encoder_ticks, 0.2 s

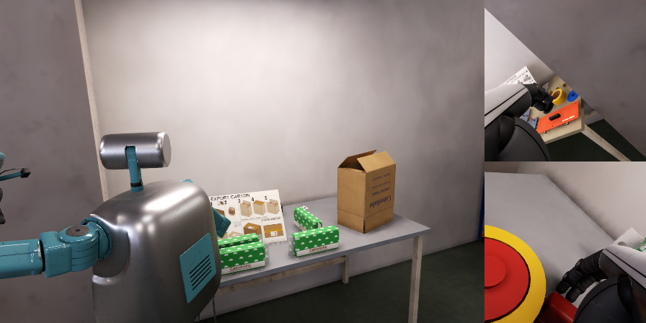R joints -10 41 27 83 40 -50 14, 369 -622 791, 5 7 -100, 80 -60 0, 50, tips 15 14 124, 24 79 125, 7 79 125. L joints 107 62 -48 124 95 -100 43, 385 240 1282, 8 -3 -100, -94 34 -9, 96, tips 15 36 107, 21 -130 107, 4 -131 108. Torso joints 334. Base. Camera -661 779 1607, 40 -89 -21, -92 -40 -5
1940,2518,2357,2987,2500,1475,2212,50,15,14,124,24,79,125,7,79,125,3269,2754,1506,3454,3132,916,2536,96,15,36,107,21,-130,107,4,-131,108,334,0,0,2048

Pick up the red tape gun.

1939,2518,2357,2987,2500,1474,2212,40,15,19,124,24,74,125,7,74,125,3269,2754,1506,3454,3131,916,2536,96,14,36,106,21,-130,107,4,-131,109,335,0,0,2048
